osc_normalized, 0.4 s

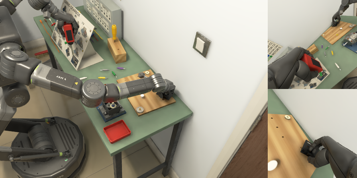R 656 -423 36, 6 2 -100, 93 37 6, 19, tips 15 30 124, 24 65 125, 6 63 125, -10 40 62, -21 39 55. L 321 0 284, 0 1 -100, -98 17 0, 36, tips 15 -20 124, 21 -70 125, 4 -71 125, -13 -68 121, -27 -67 109. Base. Camera 47 -1082 992, 37 58 -72, 86 -51 3

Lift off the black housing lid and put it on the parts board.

[0.002, -0.002, 0.013, 0.000, 0.000, 0.000, 0.62, 0.000, 0.000, 0.000, 0.000, 0.000, 0.000, 0.000, 0.000, 0.000, 0.001, -0.002, 0.012, -0.005, 0.003, 0.027, 0.000, 0.000, 0.000, 0.000, 0.000, 0.000, 0.57, 0.000, 0.000, 0.000, 0.000, 0.000, 0.000, 0.000, 0.000, 0.000, 0.000, 0.000, 0.000, 0.000, 0.000, 0.000, 0.000, 0.000, 0.000]
